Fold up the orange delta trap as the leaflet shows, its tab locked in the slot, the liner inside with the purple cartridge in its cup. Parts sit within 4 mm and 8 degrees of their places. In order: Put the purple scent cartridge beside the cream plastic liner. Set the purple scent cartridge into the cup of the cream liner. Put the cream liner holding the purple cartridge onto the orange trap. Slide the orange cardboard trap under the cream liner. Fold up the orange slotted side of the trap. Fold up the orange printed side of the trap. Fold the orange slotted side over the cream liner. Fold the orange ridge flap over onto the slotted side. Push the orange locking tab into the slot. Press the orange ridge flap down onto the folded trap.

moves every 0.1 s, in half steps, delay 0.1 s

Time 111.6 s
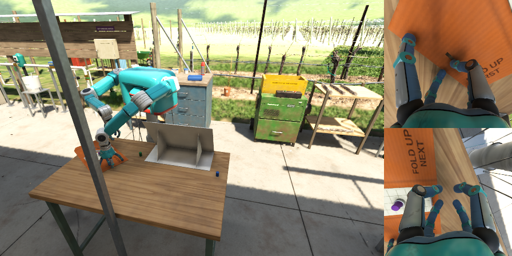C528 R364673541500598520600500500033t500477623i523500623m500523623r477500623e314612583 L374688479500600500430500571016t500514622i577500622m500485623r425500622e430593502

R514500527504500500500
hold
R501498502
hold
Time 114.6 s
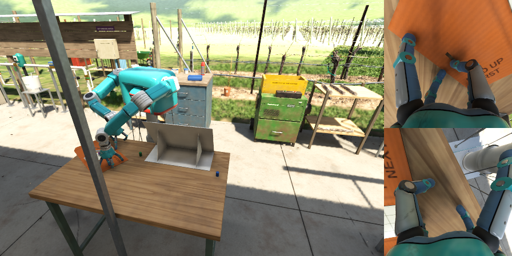C528 R368687548501597523600499499057t500461620i596500608m500532613r406500610e315621585 L374688479500600500430500571016t500514622i577500622m500485623r425500622e430593502

R499514507t500507498i500500501m500495497r499500499
R499512507t500503502i498500502m500491496r502500502
R500510504t500504502i495500504m500487494r506500505
R499508503507500501500t500505498i495500504m500491496r508500507
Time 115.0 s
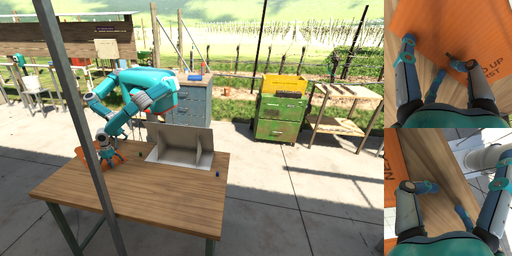C528 R368688549501598521600499499043t500469616i596500609m500526609r403500607e314622586 L374688479500600500430500571016t500514622i577500622m500485623r425500622e430593502

Rt500497499i502500499m500507503r501500501
Rt500497496m500510504
L499494503497500497500
Rr502500502 L499488503492500492500
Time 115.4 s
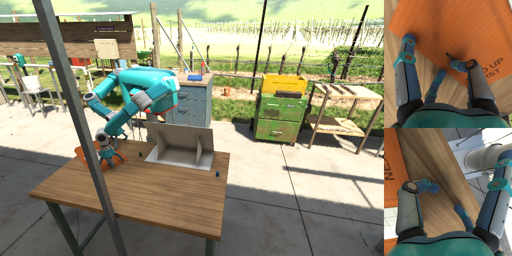C528 R368688549501598521600499499046t500469613i596500609m500528610r402500607e314622586 L375688479500600500430501571016t500514622i577500622m500485623r425500622e430593502

L496480506487500486500
Rt500500499 L494474507481500480500
Rr503500503 L491470510477500477500
L489468511476500475500
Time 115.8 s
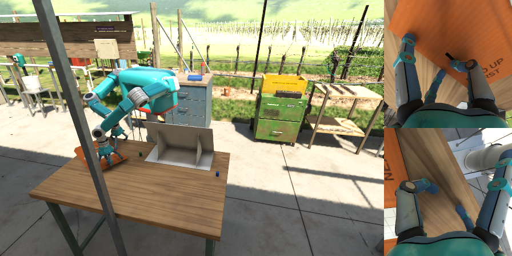C528 R368688549501598521600499499048t500469611i596500608m500530611r402500606e314622586 L374684479512599488431517570016t500514622i577500622m500485623r425500622e425590505

Rr504500503 L488468512476500473500
L487468514473500472500e452500540
L485468515473502472500e453508542
L485472515474500474500e455516543
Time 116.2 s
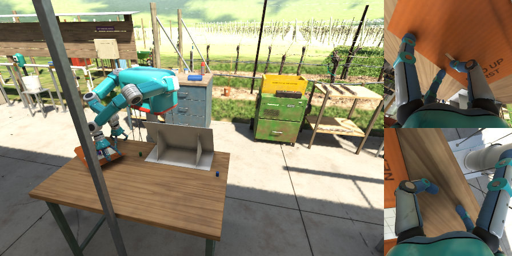C528 R368688549501598521600499499048t500469611i596500608m500530611r402500606e314621586 L372678481531590470437543564016t500514622i577500622m500484623r425500622e414587512

L484474518474500474500e460526543
Rr504500503 L484476518476500475500e462530544
Rr504500504 L485480515478500479500e466534543
Rr505500504 L488484514482500484500e474530535
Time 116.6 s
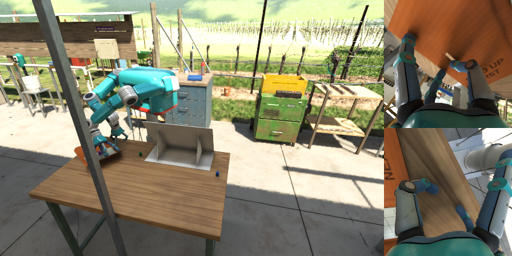C528 R368688549501598521600499499048t500469611i596500608m500530611r402500607e314622586 L369673484546576454447565554016t500513622i577500622m500484623r425500622e405592522

L491488510489500489500t500488493i501500499m500521487r498500499e484522524
Lt500497497i509500495m500510494r490500495
Rr505500505 L499496503499500498500t500507500i515500491m500496498r487500493
Rr506500505 Lt500511501i515500490m500491500r484500490
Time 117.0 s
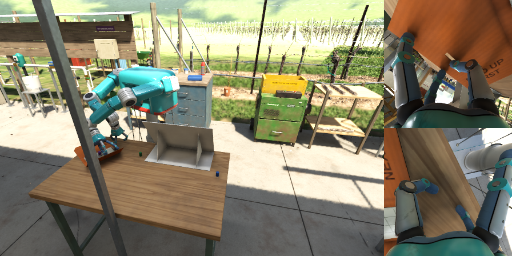C528 R368688549501598521600499499048t500469611i596500608m500530611r403500607e314622586 L368671486551569449451572549016t500514622i580500620m500485623r420500619e402597527

Lt500512502i511500492m500489501r487500491
Rr506500506 Lt500507501i508500494m500492501
Rr507500507 Lr495500496
Rr507500506 Lt500499500m500499500
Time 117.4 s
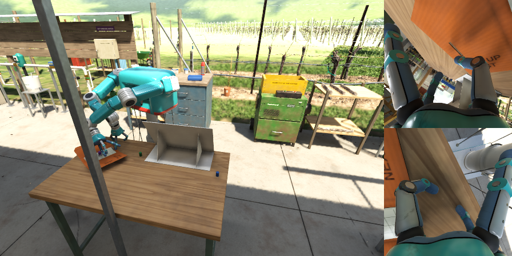C528 R368688549501598521600499499048t500469611i596500608m500530611r402500606e314622586 L368671486551569449452572550037t500525623i595500610m500476623r405500610e401597527

Rr507500507 L505500496508500508500t500506500m500493500
Rr508500507 L512504493519500520500
Rr509500507 L520508487534500533500t500506500
Rr509500508 L528512484546500546500
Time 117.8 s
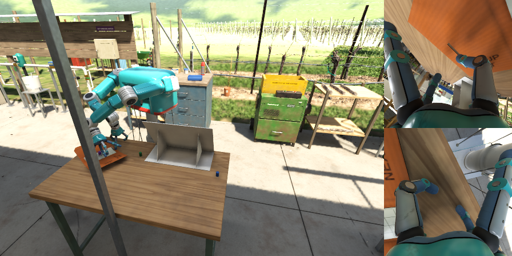C528 R368688549501598521600499499048t500469611i596500608m500530611r402500607e314622586 L369672485544579456445562556047t500530623i596500609m500470623r404500609e405593522

Rr509500508 L530518483553498553500
Rr510500508 L530530483557498556500
L525536483552500552500
L517540484543500545500
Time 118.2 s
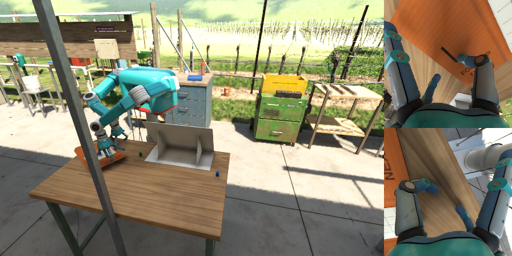C528 R368688549501598521600499499048t500469611i596500608m500530611r402500607e314622586 L374678482508599493430511570050t500532623i596500609m500469623r404500609e427587503

L503528497529500531500
L488508512513500514500
Rr510500508 L477480523
L476454525
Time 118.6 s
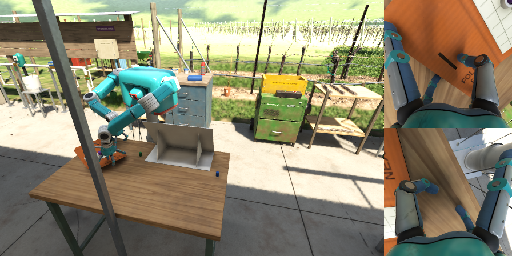C528 R368688549501598521600499499048t500469611i596500608m500530611r403500607e314621586 L373682483490599510430485570050t500532623i596500609m500469623r404500609e440595497

L474440526
Rr510500509 L468436533
L459440541m500501500
Rr511500509 L452448546
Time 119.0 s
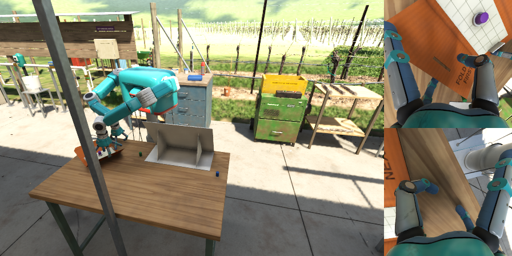C528 R368688549501598521600499499048t500469611i596500608m500530611r403500607e314621586 L367670490490599510430486570052t500532623i596500609m500467623r404500609e437588498

Rr510500508 L448458552e457474521
R500508504r509500508 L446470556m500503500e454482524
Rr510500508 L440482554503500503500m500504500e450498526
L438494548507500506500
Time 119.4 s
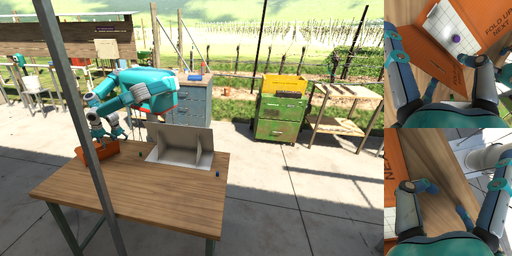C528 R368688549501598520600499499048t500469611i596500608m500530611r402500607e314622586 L355662501490599510431486570052t500532623i596500609m500466623r404500609e429582502

L441506540508500508500m500504500
Rr511500509 L448514535508500508500
Rr512500509 L458518529505498507500m500504499
L466518521504500505500
